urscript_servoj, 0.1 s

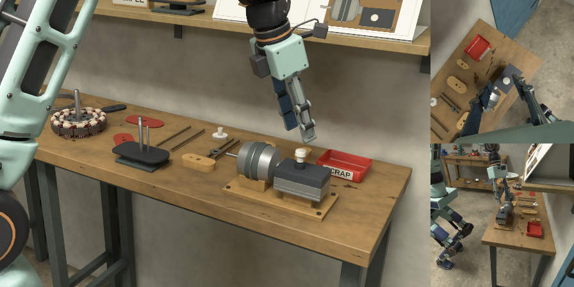R joints 24 23 17 89 -21 52 39, 603 -161 172, 28 -22 -94, -62 -79 0, 56. Torso joints 218. Base. Camera -235 -473 511, 79 47 -40, 52 -86 2
servoj([0.4248, 0.4032, 0.2987, 1.5605, -0.3663, 0.9046, 0.6843])
rq_move(151)
set_torso([0.218])
set_base([0.000, 0.000, 0.0000])

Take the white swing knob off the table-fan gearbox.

servoj([0.4320, 0.4033, 0.2962, 1.5734, -0.3656, 0.8899, 0.6787])
rq_move(174)
